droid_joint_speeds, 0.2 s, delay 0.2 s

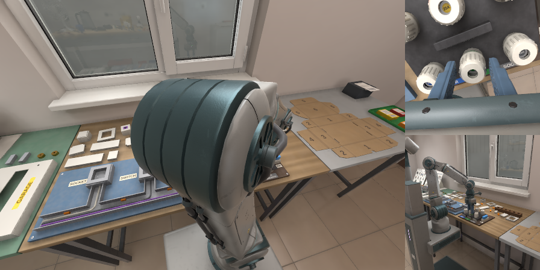R joints 92 -19 42 138 15 57 140, 254 -171 68, 0 0 -100, -34 -94 0, 43. Torso joints 355. Base. Camera 1 125 550, 68 -22 -70, -31 -95 0

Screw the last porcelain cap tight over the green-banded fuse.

[-0.48, 0.09, -0.39, 0.00, -0.16, -0.03, -2.05, 0.61, 0.000, 0.000, 0.000, 0.00]
